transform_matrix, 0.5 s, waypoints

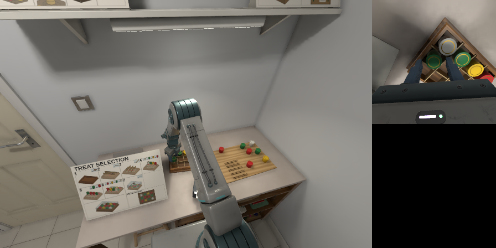R 605 65 62, 0 0 -100, 63 -78 0, 50. Base. Head -14 40. Camera 6 130 855, 74 -19 -64, -24 -97 0
matrix: 0.780 0.626 0.004 0.605 0.626 -0.780 0.004 0.065 0.006 -0.001 -1.000 0.062; gripper: 0.050
base: 0.000 0.000 0.000
head: -0.245 0.698

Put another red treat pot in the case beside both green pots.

matrix: 0.780 0.626 0.003 0.606 0.625 -0.780 0.006 -0.024 0.006 -0.003 -1.000 0.091
